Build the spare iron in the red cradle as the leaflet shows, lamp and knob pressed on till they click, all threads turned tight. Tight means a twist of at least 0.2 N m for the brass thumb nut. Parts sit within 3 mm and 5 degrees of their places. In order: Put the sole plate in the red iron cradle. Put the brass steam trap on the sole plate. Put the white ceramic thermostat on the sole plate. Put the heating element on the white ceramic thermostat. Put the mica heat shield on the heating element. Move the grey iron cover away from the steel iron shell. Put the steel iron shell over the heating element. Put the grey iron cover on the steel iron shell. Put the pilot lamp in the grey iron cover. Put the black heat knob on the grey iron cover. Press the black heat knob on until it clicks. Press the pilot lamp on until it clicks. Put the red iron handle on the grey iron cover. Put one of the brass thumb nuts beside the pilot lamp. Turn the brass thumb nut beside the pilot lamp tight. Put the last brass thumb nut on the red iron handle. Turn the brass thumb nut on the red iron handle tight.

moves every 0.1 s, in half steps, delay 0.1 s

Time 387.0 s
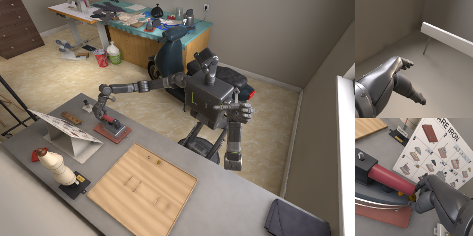C548 R368748469502600501441502420010t514529624i517563625m507545570r490542562l479541556e439721534 L548607360420456460440559555096t515512623i521394624m504394625r487393622l472396602e583717367

Rt500495500i499505500
Rt496497500i504503500
Rt490501500i509500500
Rt486505500i514495500
Rt487508500i513493500
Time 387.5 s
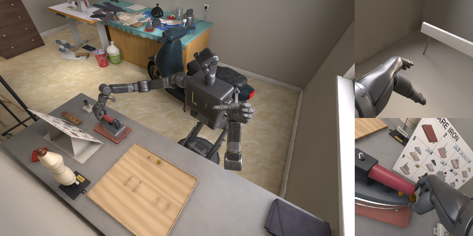C548 R368748470502600501441502420016t508525624i522567625m507545570r490542562l479541556e439721534 L548607360420456460440559555096t515512623i521394624m504394625r487393622l472396602e583717367

Rt494509499i506492499
Rt504512499i498489498
Rt510514498i492485496
Rt514510499
Ri494490496
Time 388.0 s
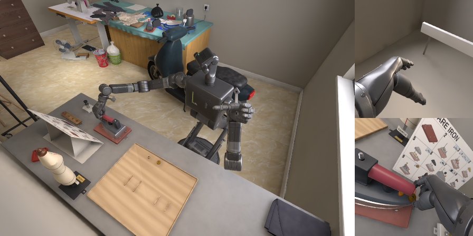C548 R368747470502600501441502420001t501535624i528557625m507545570r490542562l479541556e439721534 L548607360420456460440559555096t515512623i521394624m504394625r487393622l472396602e583717367

Ri494490496
Rt513510498i494490495
Rt513511497i494490495
Rt514512496i494489495
Rt514513495
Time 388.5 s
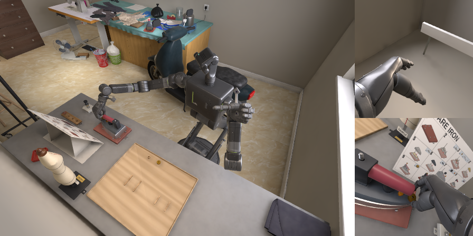C548 R368747469502600501441502420006t505532624i524560625m507545570r490542562l479541556e439721533 L548607360420456460440559555096t515512623i521394624m504394625r487393622l472396602e583718367

Rt513514495i495487495
hold
Rt505500500i496501500
Rt503498500i498503500
Rt502496500i499505500
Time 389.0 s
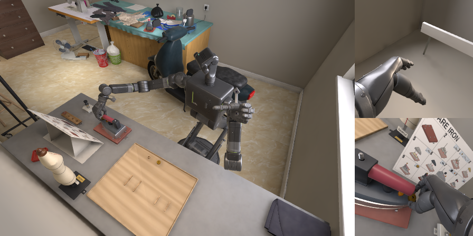C548 R368748469502600501441502420011t513528624i516564625m507545570r490542562l479541556e439721533 L548607360420456460440559555096t515512623i521394624m504394625r487393622l472396602e583717367

Rt499497499i502504499
Rt493499500i507501500
Rt487503500i512497500
Rt485507500i513493500
Rt490508500i509492500
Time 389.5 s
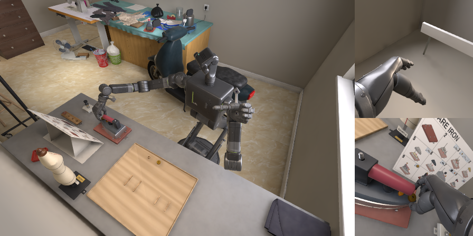C548 R368748470502600501441502420014t505526624i525566625m507545570r490542562l479541556e439721534 L548607360420456460440559555096t515512623i521394624m504394625r487393622l472396602e583717367

Rt500511499i501490498
Rt508514499i494487497
Rt512515498i492485495
Rt513509499i494490497
hold
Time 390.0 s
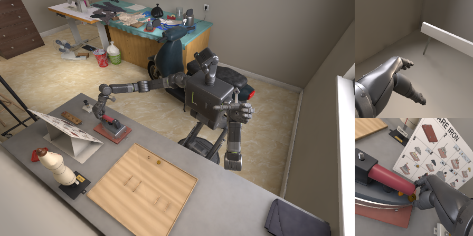C548 R368747470502600501441502420001t501535624i528557625m507545570r490542562l479541556e439721534 L548607360420456460440559555096t515512623i521394624m504394625r487393622l472396602e583717367

Rt513509498i494490496
Rt513510497i493490495
Rt514511496
Rt514512496i494489495
Rt513514495i495488495
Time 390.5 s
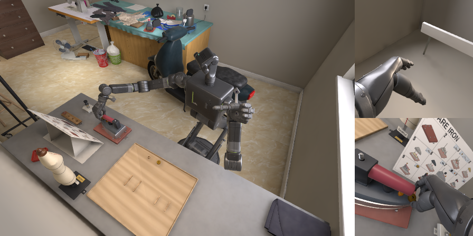C548 R368748469502600501441502420007t506530624i522561625m507545570r490542562l479541556e439721533 L548607359420456460440559555096t515512623i521394624m504394625r487393622l472396602e583718367

Rt512515495
hold
Rt503499500i498502500
Rt501496500i499505500
Rt500496500i500505500
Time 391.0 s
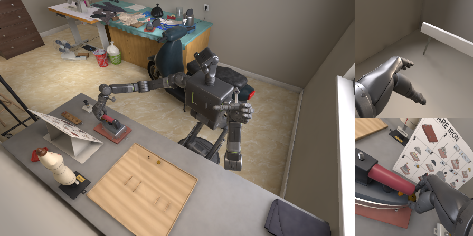C548 R368748469502600501441502420012t514528624i516564625m507545570r490542562l479541556e439721534 L548607360420456460440559555096t515512623i521394624m504394625r487393622l472396602e583717367

Rt495497500i505503500
Rt489501500i510499500
Rt485506500i513494500
Rt488508500i512493500
Rt496510499i504491499
